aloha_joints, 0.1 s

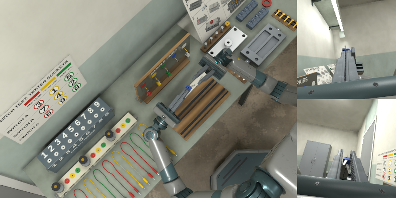R joints 24 13 -16 95 -46 67 101, 564 -16 309, -6 86 51, 100 3 6, 20. L joints 24 23 -21 96 141 -61 -82, 569 55 290, 0 -90 45, -100 0 0, 1. Torso joints 748. Base. Camera 185 508 1813, 30 -19 -94, -71 -70 -8
[0.419, 0.409, -0.372, 1.675, 2.465, -1.069, -1.423, 0.01, 0.416, 0.227, -0.275, 1.656, -0.803, 1.163, 1.763, 0.16, 0.748, 0.000, 0.000, 0.000]

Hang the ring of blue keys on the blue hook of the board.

[0.521, 0.515, -0.489, 1.730, 2.302, -0.980, -1.285, 0.00, 0.517, 0.348, -0.292, 1.551, -0.827, 1.437, 1.671, 0.16, 0.748, 0.000, 0.000, 0.000]
